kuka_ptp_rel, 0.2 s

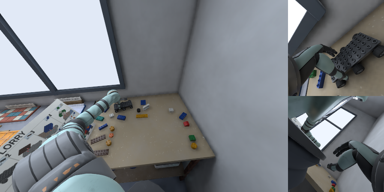R joints -33 33 -11 136 136 -58 -81, 198 -101 156, 29 82 -50, 17 47 87, 35, tips 13 16 104, 18 63 106, 4 64 105. L joints 6 56 6 79 48 -78 76, 413 645 39, 0 0 -100, -52 -85 0, 73, tips 12 3 105, 20 -82 106, 6 -82 106. Torso joints 283. Base. Head 40 35. Camera 103 58 623, 58 53 -63, 64 -77 -5

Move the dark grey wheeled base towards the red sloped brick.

R: GRIP(34.9)
L: PTP_REL {A1 0.11, A2 -0.44, A3 -0.38, A4 -0.65, A5 -0.73, A6 0.89, A7 -0.22}
L: GRIP(72.3)
